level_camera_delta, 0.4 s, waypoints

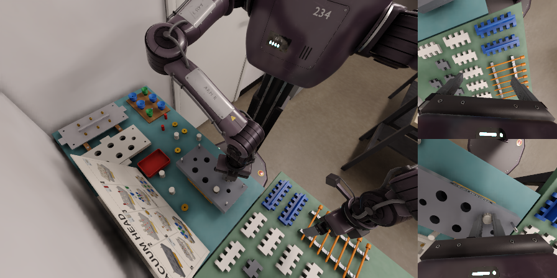R 134 658 273, 0 100 1, 98 0 -21, 20. L 385 558 99, 0 100 0, 92 0 38, 110. Base. Camera 740, 8 83 55, 100 -9 0

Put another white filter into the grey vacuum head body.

R500498500500500500512 L500500500500500500500 B500500500
